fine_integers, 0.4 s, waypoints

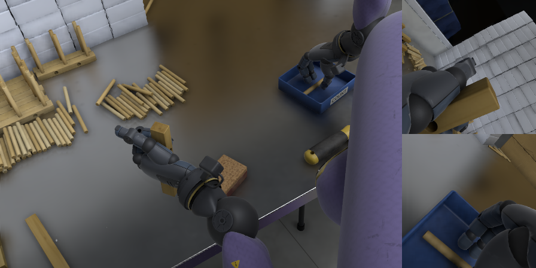R 278 -561 775, 0 -1 -100, 83 -56 0, 22, tips 17 21 105, 26 59 107, 7 59 107. L 498 -161 1008, 33 -92 22, -94 -30 16, 0, tips 59 -81 67, 26 -25 63, 7 -25 63. Camera 247 283 1515, 25 -63 -74, -96 -27 -10
27767,-56052,77490,27696,14736,-67,2234,1690,2132,10539,2632,5926,10671,718,5926,10671,49834,-16065,100815,13003,-7685,14510,0,5858,-8144,6654,2632,-2524,6313,718,-2524,6309

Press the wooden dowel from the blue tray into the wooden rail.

27777,-56068,77123,27683,14765,-60,2219,1671,2096,10540,2632,5918,10675,718,5918,10675,49839,-16057,100807,13007,-7688,14508,0,5851,-8077,6752,2632,-2573,5364,718,-2559,5349
